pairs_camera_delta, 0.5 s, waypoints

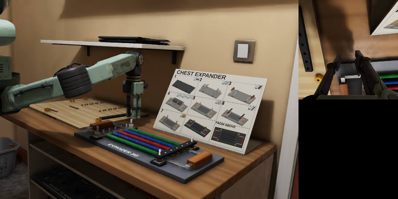R -77 65 1219, -5 98 18, 69 16 -70, 38. Base. Camera 354, 5 -98 -19

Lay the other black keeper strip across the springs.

position x=-75 y=-23 z=+122 rotation rx=+0.4 ry=+1.9 rz=+0.7 | base forward=+0 left=+0 turn_left=+0.0
